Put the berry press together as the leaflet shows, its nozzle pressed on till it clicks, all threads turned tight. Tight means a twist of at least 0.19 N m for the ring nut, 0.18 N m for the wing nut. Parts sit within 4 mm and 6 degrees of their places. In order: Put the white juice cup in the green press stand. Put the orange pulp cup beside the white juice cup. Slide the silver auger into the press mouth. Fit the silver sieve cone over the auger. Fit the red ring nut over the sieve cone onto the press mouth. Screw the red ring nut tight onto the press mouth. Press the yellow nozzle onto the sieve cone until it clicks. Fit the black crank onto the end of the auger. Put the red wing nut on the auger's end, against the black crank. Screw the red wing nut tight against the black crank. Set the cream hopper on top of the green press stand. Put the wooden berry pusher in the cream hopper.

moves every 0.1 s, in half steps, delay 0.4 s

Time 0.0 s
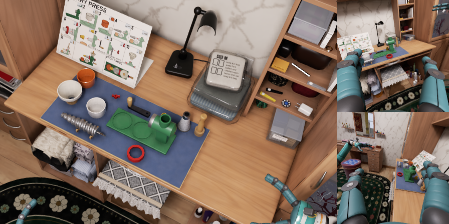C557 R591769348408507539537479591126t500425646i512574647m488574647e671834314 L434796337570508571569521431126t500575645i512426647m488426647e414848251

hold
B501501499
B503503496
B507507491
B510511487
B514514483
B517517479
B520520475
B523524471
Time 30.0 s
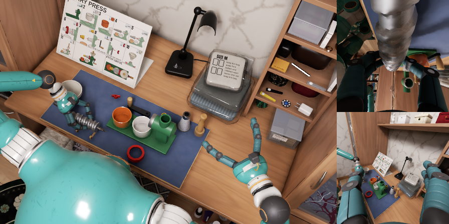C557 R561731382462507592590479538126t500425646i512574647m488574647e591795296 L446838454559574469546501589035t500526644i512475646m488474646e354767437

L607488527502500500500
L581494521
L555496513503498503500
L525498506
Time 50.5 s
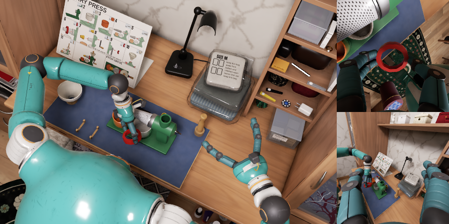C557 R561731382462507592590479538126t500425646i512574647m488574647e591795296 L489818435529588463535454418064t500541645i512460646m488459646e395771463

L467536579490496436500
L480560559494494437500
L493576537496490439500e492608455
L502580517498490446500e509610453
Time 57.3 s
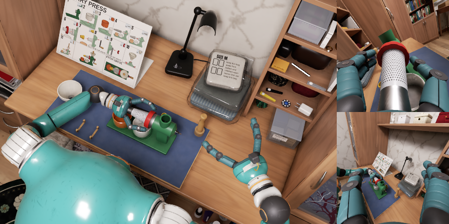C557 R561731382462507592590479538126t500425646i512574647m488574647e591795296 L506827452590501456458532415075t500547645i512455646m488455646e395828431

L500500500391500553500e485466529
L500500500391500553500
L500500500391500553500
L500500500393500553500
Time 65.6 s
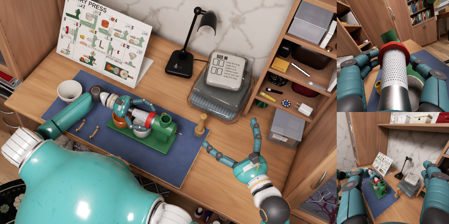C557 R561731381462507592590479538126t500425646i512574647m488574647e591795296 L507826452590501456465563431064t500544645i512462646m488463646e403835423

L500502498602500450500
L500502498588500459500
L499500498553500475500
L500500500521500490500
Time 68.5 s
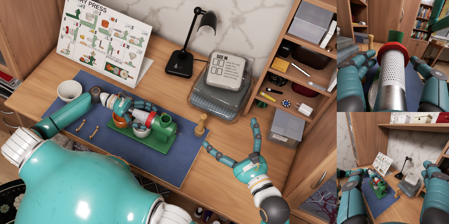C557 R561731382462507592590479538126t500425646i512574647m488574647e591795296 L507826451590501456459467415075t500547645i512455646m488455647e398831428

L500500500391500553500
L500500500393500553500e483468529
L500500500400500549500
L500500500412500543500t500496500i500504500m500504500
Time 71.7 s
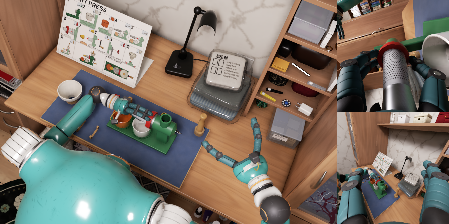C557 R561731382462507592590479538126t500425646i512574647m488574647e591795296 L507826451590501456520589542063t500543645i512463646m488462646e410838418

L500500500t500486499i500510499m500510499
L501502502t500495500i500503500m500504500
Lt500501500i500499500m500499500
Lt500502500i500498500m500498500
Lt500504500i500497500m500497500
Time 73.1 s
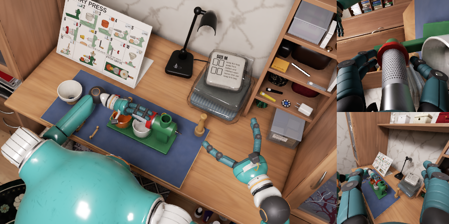C557 R561731382462507592590479538126t500425646i512574647m488574647e591795296 L507826451590500456503600506074t500547645i512456646m488456647e407837420

L500500500398498550500
L500500500398498550500e477484519
L500500500396500550500
L500500500398500550500
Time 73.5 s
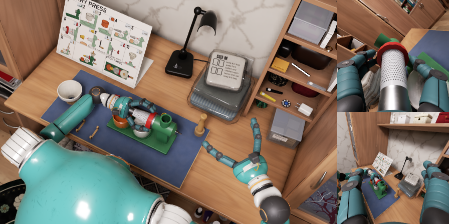C557 R561731382462507592590479538126t500425646i512574647m488574647e591795296 L507826451590501456468572438075t500547645i512455646m488455647e404835423

L500500500398500550500
L500500500398500550500
L500500500398500550500e480476526
L500500500398498550500
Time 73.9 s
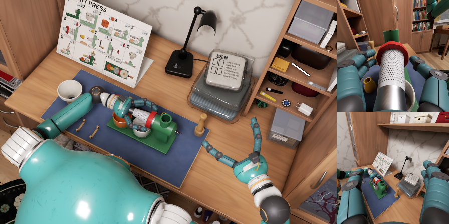C557 R561731382462507592590479538126t500425646i512574647m488574647e591795296 L507827451590501456456485411075t500547645i512455646m488455647e399832427

L500500500398498550500
L502500500396500548500
L500500500398500548500e485470527
L500500500400500549500
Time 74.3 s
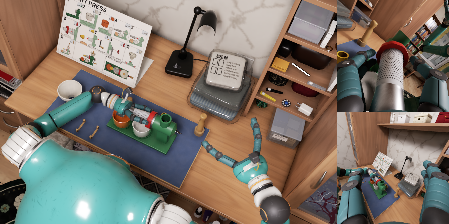C557 R561731382462507592590479538126t500425646i512574647m488574647e591795296 L507827451589502455473423442075t500547645i512455646m488455647e395827432

L500500500410500545500
L500502500426500536500t500496500i500504500m500504500
L500502498458500521500t500495500i500505500m500505500
L499506498t500495500i500505500m500505500
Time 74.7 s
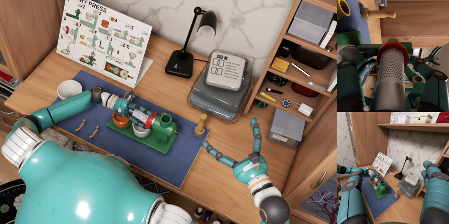C557 R561731382462507592590479538126t500425646i512574647m488574647e591795296 L507826451590501455507401512075t500547645i512455646m488455647e392821437

L499506498498500501500t500500501i500505500m500505500
L500504498505500497500t500500501i500505500m500505500
L500504500535500483500t500499500i500501500m500501500
L502502500567500468500t500494499i500502500m500502500
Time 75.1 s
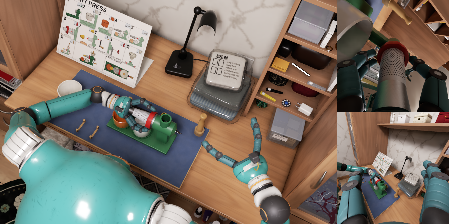C557 R561731382462507592590479538126t500425646i512574647m488574647e591795296 L507827451590501455527419553069t500544645i512458646m488458647e391819439

L502500500590500457500t500490499i500504500m500504500
L502500500602500450500t500486498i500507499m500507499e515526479
L502502500609500447500t500488499m500508499
L502502500609500447500t500486499i500508499m500509499
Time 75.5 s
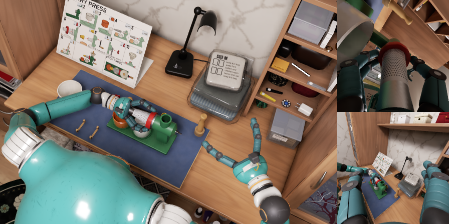C557 R561731382462507592590479538126t500425646i512574647m488574647e591795296 L507828451590501456520410539068t500546646i512462647m488462647e392821437

L501500502608500449500
L501500502609500447500t500487499
L501500502609500447500
L500500500609500447500e519516482
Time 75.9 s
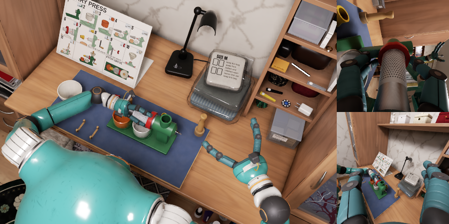C557 R561731382462507592590479538126t500425646i512574647m488574647e591795296 L507827451590501456484407466064t500544645i512463646m488462646e395827432

L500500500609500447500
L500500500609500447500
L500500500608500449500
L500498500611500448500
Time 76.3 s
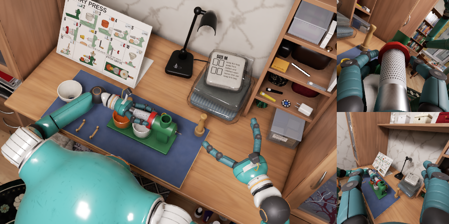C557 R561731381462507592590479538126t500425646i512574647m488574647e591795296 L508827451590500456458470414064t500544645i512463646m488462647e400832427

L500500500611500448500
L500500498607500447500
L500500498597500453500
L500500498583500460500
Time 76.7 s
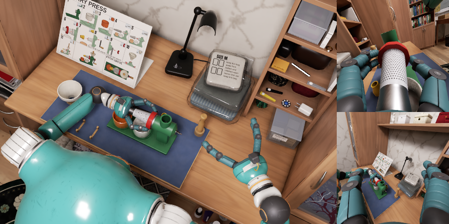C557 R561731382462507592590479538126t500425646i512574647m488574647e591795296 L508826451590501456463555425064t500544645i512462647m488462647e404835423

L500498498553500475500
Li500511499
hold
hold
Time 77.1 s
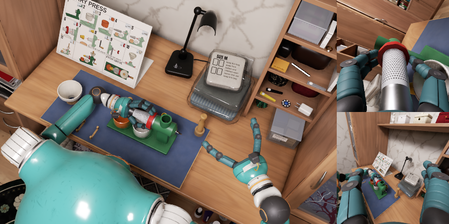C557 R561731382462507592590479538126t500425646i512574647m488574647e591795296 L507826451590501456492599485064t500543645i512461647m488462647e408837420

L501500496t500494500i500505500m500505500
L501502496t500499500i500499500m500500501
Lt500502500i500498500m500498500
L501502496t500503500i500498500m500498500
Lt500504500i500497500m500497499
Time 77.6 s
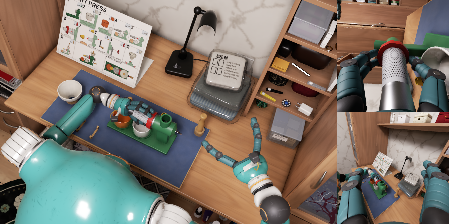C557 R561731382462507592590479538126t500425646i512574647m488574647e591795296 L507826451590501456499600500064t500543645i512461647m488462647e408837419

Lt500504500i500495500m500494500
L500500498486500507500t500502500m500494500
L500498500465500517500m500495500e489496510
L502498500440500527500i500499500m500499500
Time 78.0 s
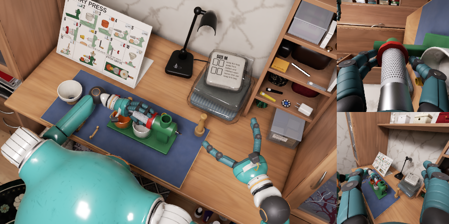C557 R561731382462507592590479538126t500425646i512574647m488574647e591795296 L507827451590501456499600500070t500545646i512458647m488458647e408838419

L502500500423500538500
L500500500419500539500
L498498501428500537500
L485496503451500524500
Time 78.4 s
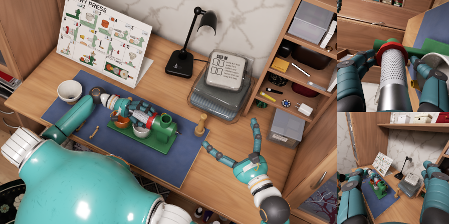C557 R561731382462507592590480538126t500425646i512574647m488574647e591795296 L507827451590501456488596477076t500547645i512454647m488453647e407837421

L471486501477500511500
L462466485491500504500
L464446471497500503500t500496500i500504500m500504500
L475442476496504518500t500488500i500512500m500511500
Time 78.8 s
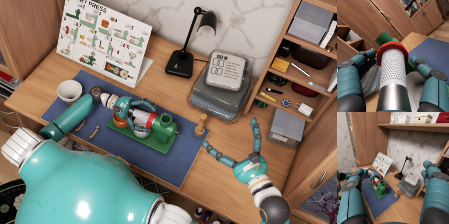C557 R562731382462507592590479538126t500425646i512574647m488574647e591795296 L506826451590501456467568435076t500547645i512454647m488453647e403835423

L489442493491506537500m500511500
L507444516487506555500t500488500i500512500m500512500
L522448536487502565500t500490500i500511500m500512500
L541456555488494569500t500497499i500503499m500503499
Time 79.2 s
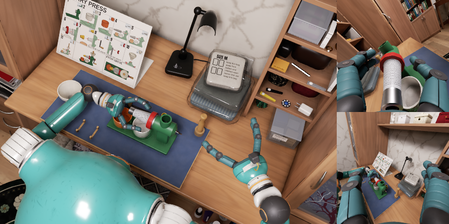C557 R561731381462507592590479538126t500425646i512574647m488574647e591795296 L499817447589505455462562431069t500543646i512458647m488457647e395833423

L552468566492486570500t500498500i500503500m500503500
L558484567496478569500t500497500i500502500m500502500
L560498561499470566500t500493499i500506499m500506499
L556514552502464564500t500499500i500501500m500501500
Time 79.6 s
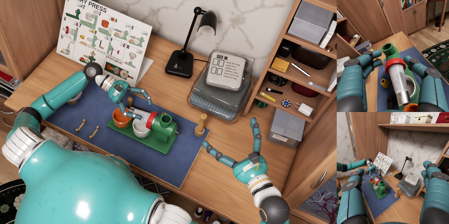C557 R561731382462507592590479538126t500425646i512574647m488574647e591795296 L503807454579539453440533427043t500531645i512470647m488470647e398813447

L554528541504462563500t500495499i500504499m500505499
L550544530506460561500t500501501i500499501m500500501
L544556521508458561500
L535568510511460560500
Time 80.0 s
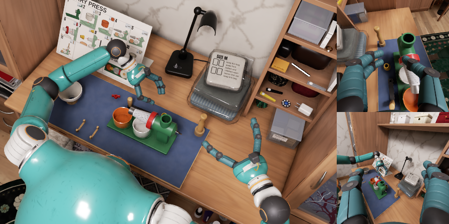C557 R561731382462507592590479538126t500425646i512574647m488574647e591795296 L515807467559573466447503415036t500527645i512474646m488473646e417792461

L527574500513460558500t500501500
L515574489516464553500
L506566483519468543500
L500550484515476532500
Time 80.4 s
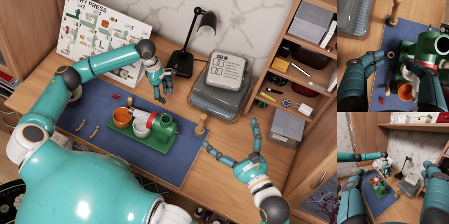C557 R561731382462507592590479538126t500425646i512574647m488574647e591795296 L524819473528595483476490403038t500528646i512473647m488473647e438781462

L499534487510484521500
L499516494506494510500
hold
L500500500500500500500
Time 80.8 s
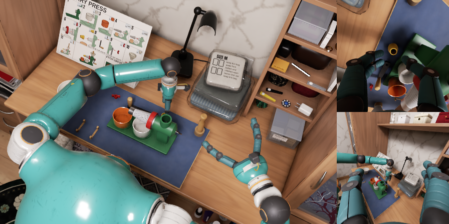C557 R562731382462507592590479538126t500425646i512574647m488574647e591795296 L525833470497600498502498400038t500528645i512473647m488473647e454780456

L500500500
L500502500
L498518500
L498536500
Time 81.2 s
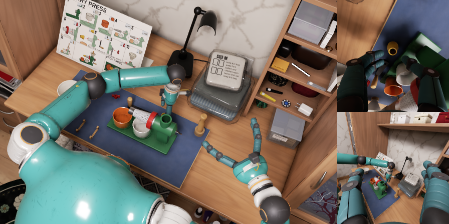C557 R561731382462507592590479538126t500425646i512574647m488574647e591795296 L524835470493600500505501400038t500528645i512473647m488473647e456781454

L496544499
L496544499t500496500i500505500m500506500e497514497
L498536500t500495500i500506500
L500524500t500495500m500506500
Lt500495500i500506500m500506500
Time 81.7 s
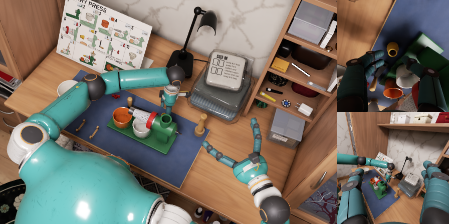C557 R561731382462507592590479538126t500425646i512574647m488574647e591795296 L524840470493600500505500400038t500528645i512473647m488473647e456784454

L500504500t500495500i500506500m500506500
L500500500t500495500i500506500m500506500
Lt500495500i500506499m500507499
Lt500499500i500506500m500502499
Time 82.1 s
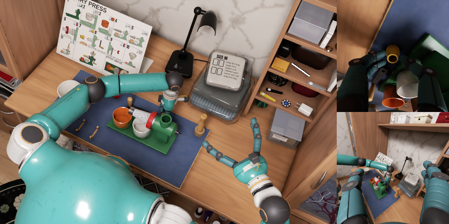C557 R561731382462507592590479538126t500425646i512574647m488574647e591795296 L524847470493600500505500400028t500523645i512478647m488478647e455786453

Lt500493498i500505498m500506498
Lt500480491i500515494m500516493
Lt500468482i500523488m500525488
L500496500t500474487i500518492m500520491
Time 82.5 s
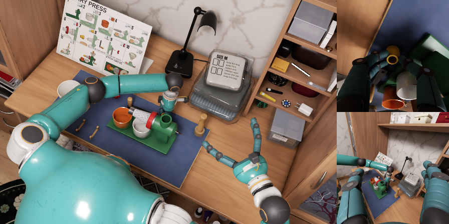C557 R561731382462507592590479538126t500425646i512574647m488574647e591795296 L524847470493600500505500400019t500519646i512483647m488484647e455786453

L500482500499500498500i500518492m500521491
L501462502497500493500
L504446509490500483500
L505438514481502469500
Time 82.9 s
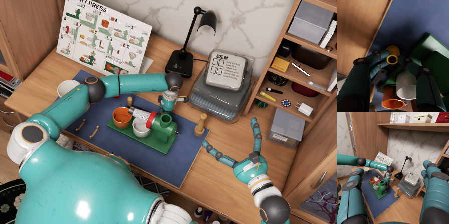C557 R561731382462507592590479538126t500425646i512574647m488574647e591795296 L524847470493600500505500400014t500517645i512486646m488485646e455786453

L501432515475504457500
L495428513474504451500t500475487i500520491m500523490
L486428505473504447500t500473486i500521490m500524489
L478434497476506443500t500470484i500523489m500526488
